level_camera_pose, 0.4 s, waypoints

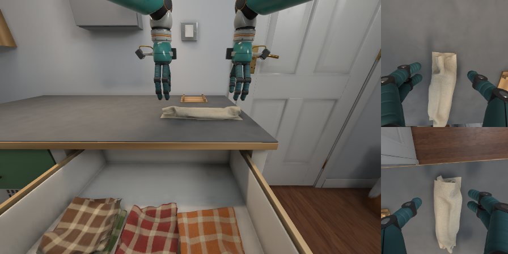R 157 81 483, -1 100 6, -2 6 -100, 82, tips 0 -50 146, 12 49 146, -12 50 146. L -86 80 489, 0 100 6, 2 -6 100, 82, tips 0 50 146, 12 -49 146, -12 -49 146. Base. Head 0 24. Camera 348, 0 41 91, 100 0 0
R539520371499600506498506400082t500500500i500500500m500500500 L478520372500600506502494600082t500500500i500500500m500500500 B500500500 E500500

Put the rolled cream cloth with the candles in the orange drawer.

R539521371500600505497505400082t500499500 L479521372500600505502495600080t500499500i500502500m500502500 E499501
